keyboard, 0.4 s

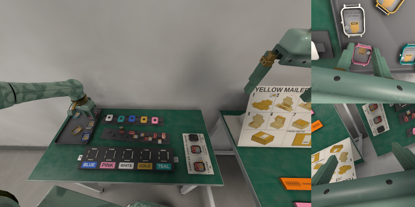R 282 185 207, 0 100 0, -98 0 22, 110. L -376 562 417, 0 100 -2, -96 0 29, 36. Base. Camera 585, 0 74 68, 100 0 0

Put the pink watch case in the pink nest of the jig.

L> r10 x6
